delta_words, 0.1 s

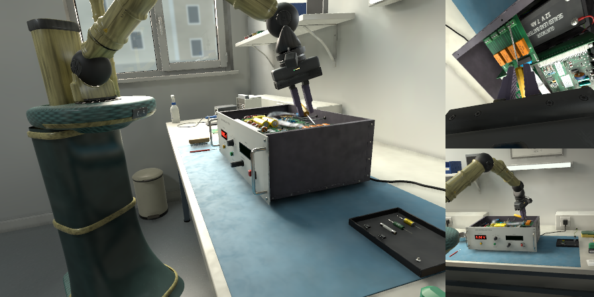R 206 105 676, 25 97 -1, -97 25 5, 14. Camera 307, -2 27 96, 100 8 0

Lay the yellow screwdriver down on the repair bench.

R left 3 up 14 near 3 cw 4 close 14
